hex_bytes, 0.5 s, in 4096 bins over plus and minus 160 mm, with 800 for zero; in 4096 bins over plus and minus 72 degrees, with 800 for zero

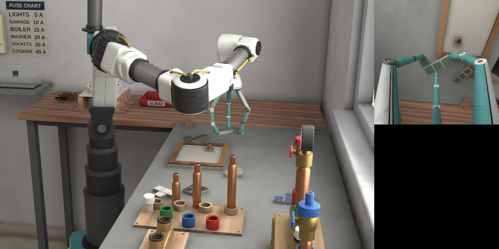R 147 571 1744, 1 100 0, -84 1 54, 67, tips 0 -44 200, 39 23 200, -26 14 200. Base. Camera 645, 0 30 95, 100 0 0

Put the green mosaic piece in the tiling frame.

A758EA8A47FA801AC9B30800800800800800800800800800800800800
